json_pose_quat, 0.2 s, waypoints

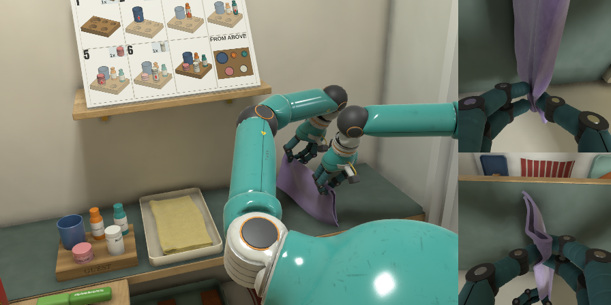R 520 90 124, 38 17 -91, -47 88 -3, 0, tips 0 -2 142, 12 14 145, -12 12 147. L 691 189 117, 20 46 -87, -51 81 31, 4, tips 0 8 143, 12 -13 145, -12 -12 146. Base. Camera -529 146 703, 89 17 -42, 16 -98 -6
{"right": {"position": [0.520, 0.090, 0.124], "rotation": [0.211, -0.242, 0.946, 0.038], "gripper": 0.000, "thumb": [0.000, -0.002, 0.142], "index": [0.012, 0.014, 0.145], "middle": [-0.012, 0.012, 0.147]}, "left": {"position": [0.691, 0.189, 0.117], "rotation": [0.160, -0.235, 0.937, 0.204], "gripper": 0.004, "thumb": [0.000, 0.008, 0.143], "index": [0.012, -0.013, 0.145], "middle": [-0.012, -0.012, 0.146]}, "base": [0.000, 0.000, 0.000]}

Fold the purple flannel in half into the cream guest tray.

{"right": {"position": [0.518, 0.090, 0.124], "rotation": [0.210, -0.241, 0.947, 0.034], "thumb": [0.000, 0.016, 0.131], "index": [0.012, 0.003, 0.140], "middle": [-0.012, -0.008, 0.137]}, "left": {"position": [0.692, 0.191, 0.116], "rotation": [0.160, -0.236, 0.937, 0.202], "gripper": 0.000, "thumb": [0.000, -0.012, 0.132], "index": [0.012, 0.000, 0.139], "middle": [-0.012, 0.007, 0.138]}, "base": [-0.090, 0.053, 0.103]}
